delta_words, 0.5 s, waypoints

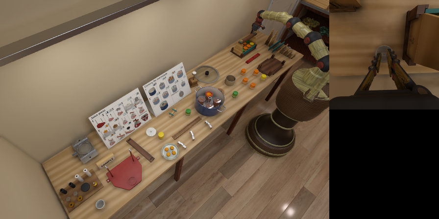R 982 1398 1968, -1 100 0, -76 -1 -65, 19. Base. Camera 1435, 0 82 57, 100 0 0

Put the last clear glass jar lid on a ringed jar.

R left 15 up 165 near 24 cw 3 close 19 B500500500
